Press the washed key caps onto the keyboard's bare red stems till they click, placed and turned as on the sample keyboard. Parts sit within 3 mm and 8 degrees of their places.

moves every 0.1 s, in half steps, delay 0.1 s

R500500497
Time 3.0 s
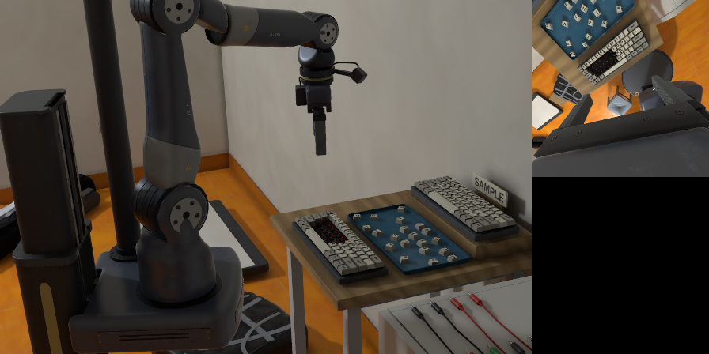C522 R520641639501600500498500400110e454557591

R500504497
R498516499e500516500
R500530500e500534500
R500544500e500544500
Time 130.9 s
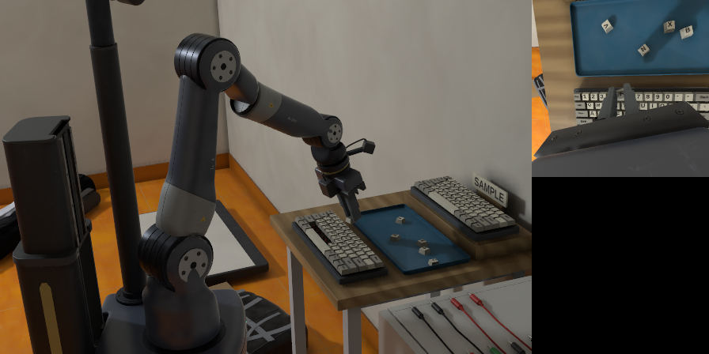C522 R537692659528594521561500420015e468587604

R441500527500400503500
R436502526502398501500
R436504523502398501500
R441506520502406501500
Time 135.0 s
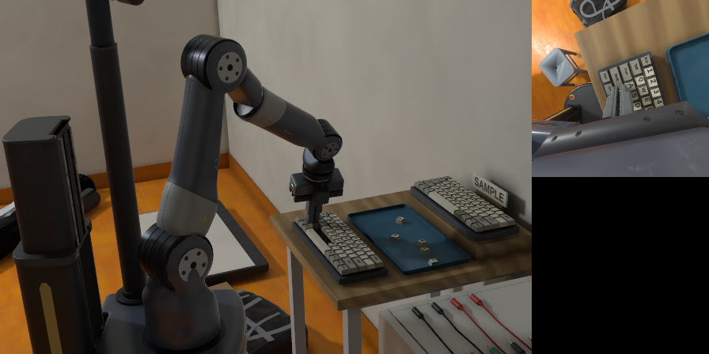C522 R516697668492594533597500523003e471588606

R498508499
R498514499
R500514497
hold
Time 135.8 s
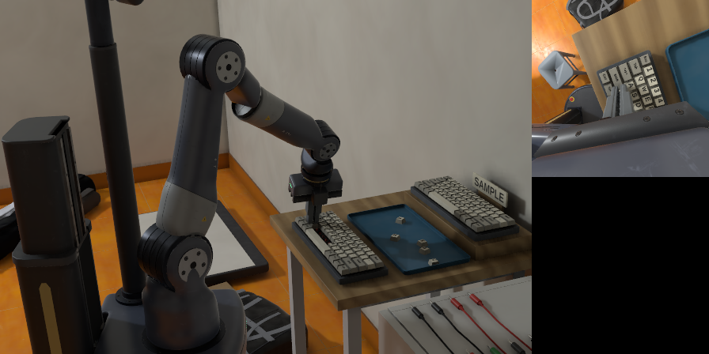C522 R516698668493594534598500521003e471588606

R504486498500502500517
R518478494500510500500
R537476486500524500500
R565482475500542500500
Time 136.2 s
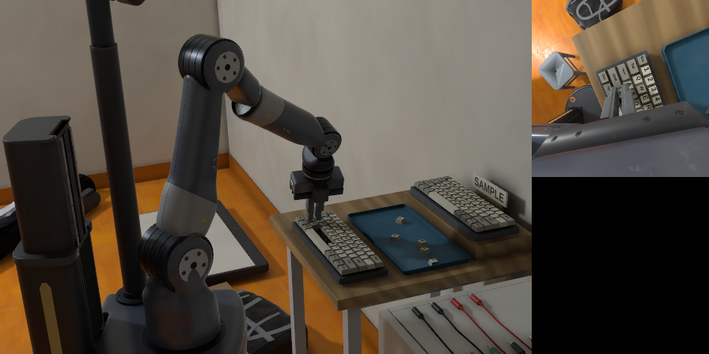C522 R517695667494594534598500518013e470588605

R590486467500558500500
R608492460500570500500
R617498455498576499500
R622500451498580499500
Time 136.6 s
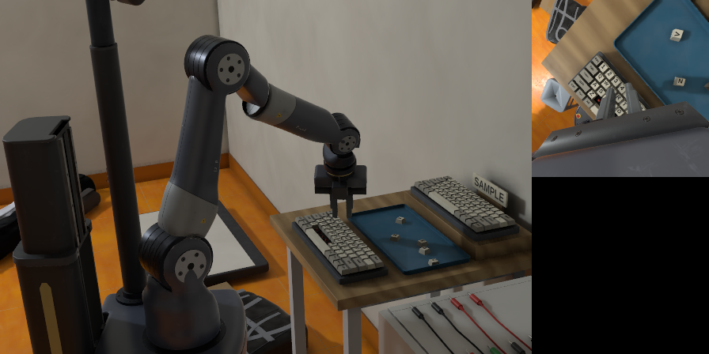C522 R536692661507594534598501478020e474588604

R618500453500576497500
R616504454500574497500
R602508458498568499500
R581514465498556499500
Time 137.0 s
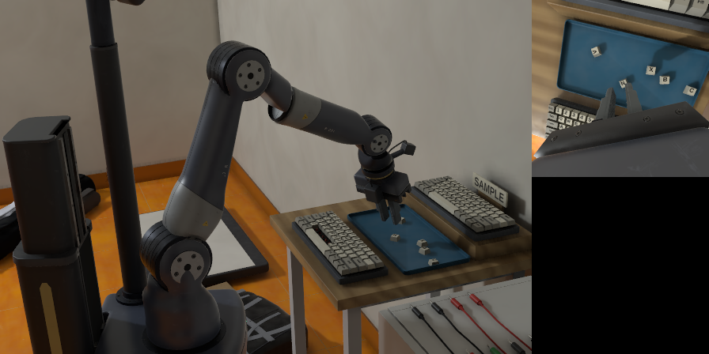C522 R562693651524594524570500428020e483592605

R559516473500540497500
R536512483501524498500
R516506492500510500500
hold
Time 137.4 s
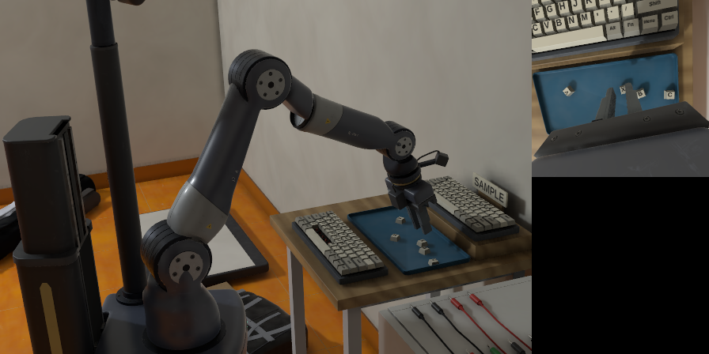C522 R576696645531594515544501410020e491597607

hold
hold
hold
hold
R498510499
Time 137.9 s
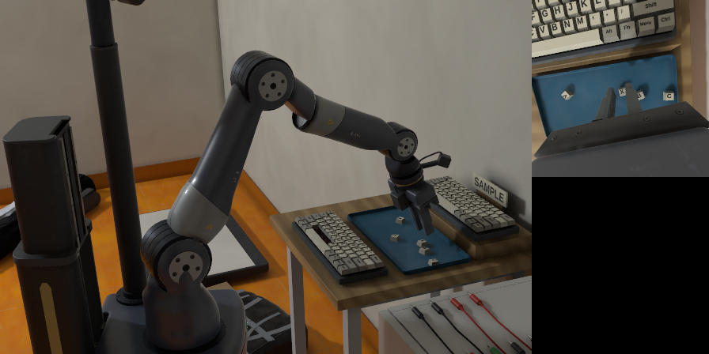C522 R576697645531594515542500409020e492597607

R500522497
R501526498
R498522499
R498514499
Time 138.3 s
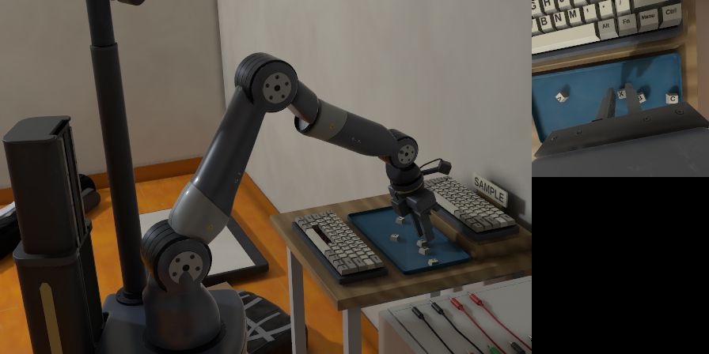C522 R577701645531594515542500409020e494598607

R498504499500500500492
hold
hold
hold
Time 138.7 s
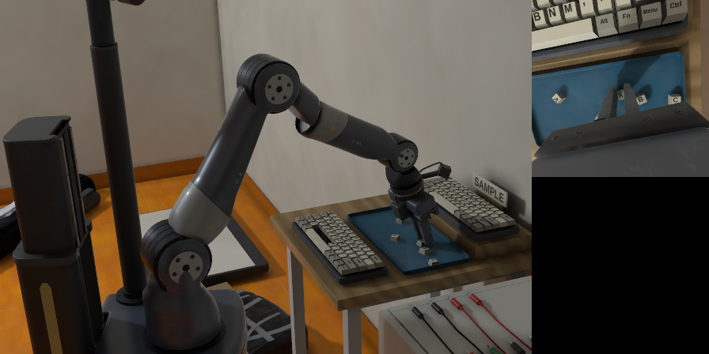C522 R576703645531594514542500409015e495599608

R498496499
R498486499
R494476498
R473466505501502498500
R446462514500504500500
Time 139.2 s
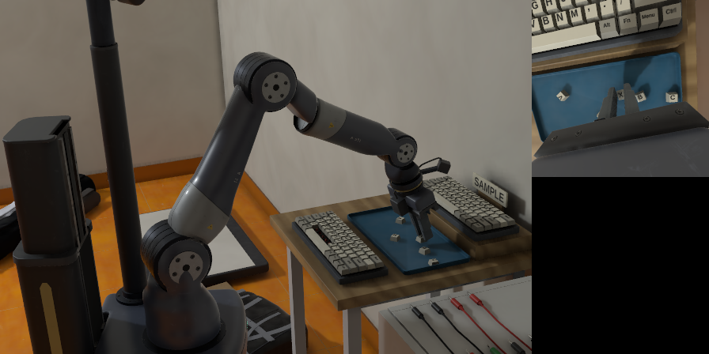C522 R575699645531594515542500409015e493598607

R415464524500506500500
R391472531500508500500
R382484534500508500500
R383494532500508500500
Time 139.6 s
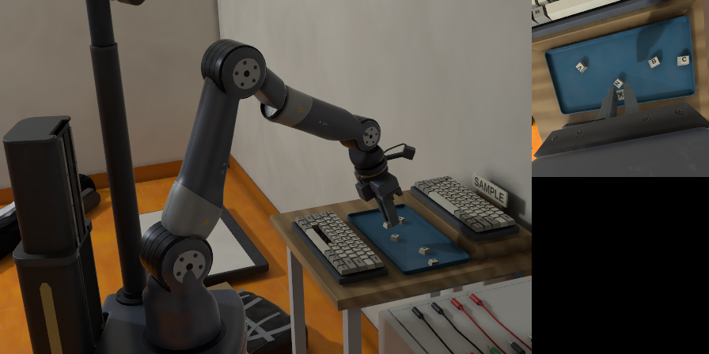C522 R556692651532594513538500407015e480591606

R380498533500508500500
R383500532500508500500
R398506529500508500500
R415510524500506500500
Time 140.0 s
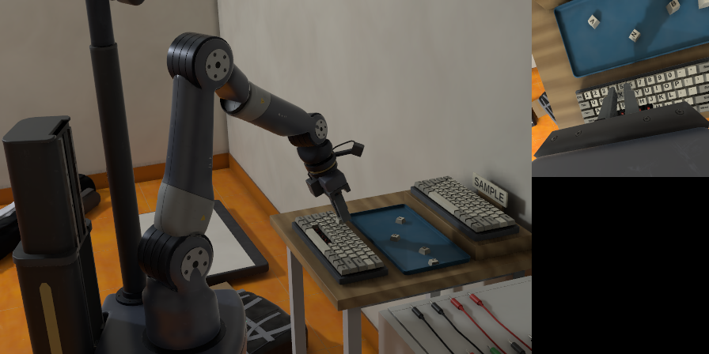C522 R530692659533594511532500405015e465586604

R445510515500504503500
R473506505500502503500
R492502501
hold
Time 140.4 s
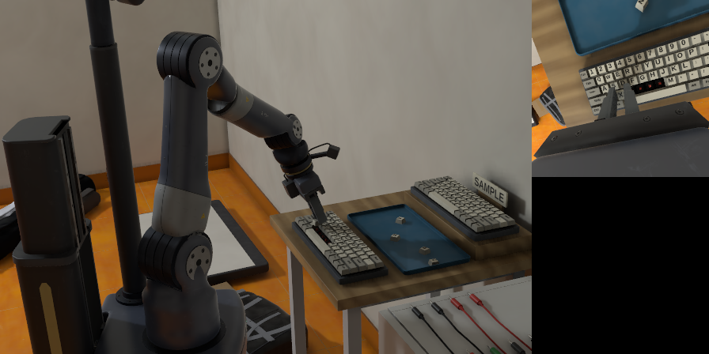C522 R520694661533594510529500404015e461585604

hold
hold
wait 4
R498506499
R500512500
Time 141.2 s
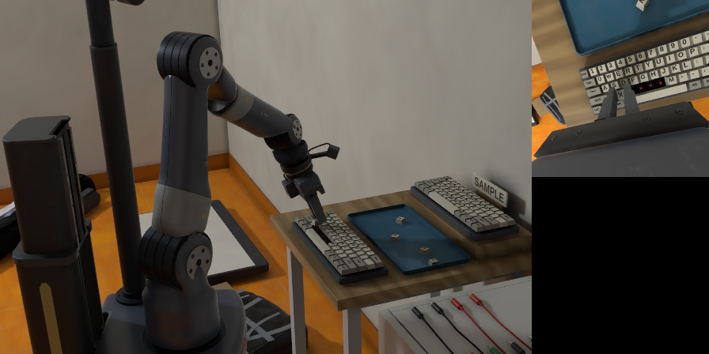C522 R520694662533594510530500404015e461585604

R500514500
R498512499
R498506499
R500502497500500500504
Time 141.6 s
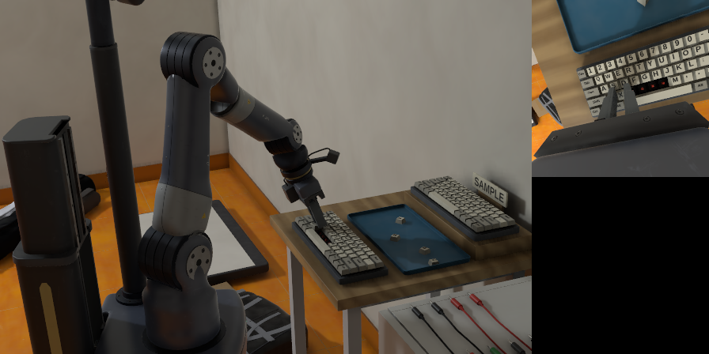C522 R520697662533594510530500404015e462586606

hold
hold
R501494498
R500488500
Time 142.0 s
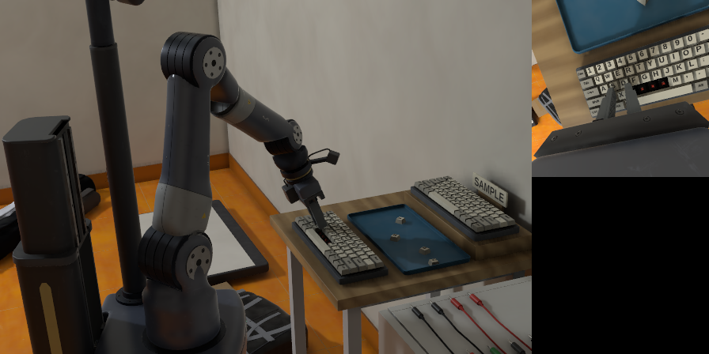C522 R520697662533594510530500404019e462586606

R498486499
R498490499500498500488
R498494499
hold
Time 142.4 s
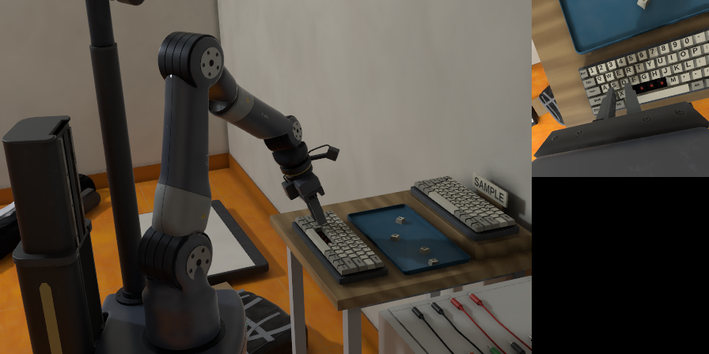C522 R520695662532594510530500405014e461585605

hold
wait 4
R501506498
R501514498
R500512497
